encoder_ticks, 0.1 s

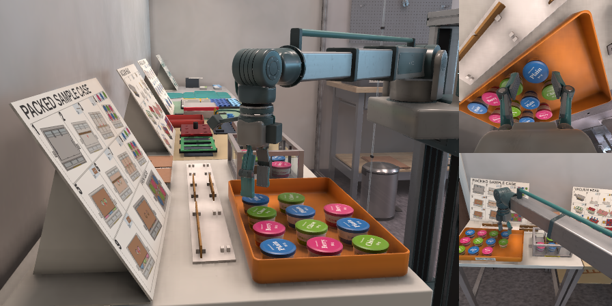R joints -43 91 216 212 0 -91 77, 693 612 63, 0 0 -100, -56 -83 0, 60. Torso joints 650. Camera 832 1409 328, -11 -97 -24, -99 11 0
1553,3080,216,212,2051,1016,2929,60,650

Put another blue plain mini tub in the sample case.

1552,3068,216,212,2046,1026,2958,60,650
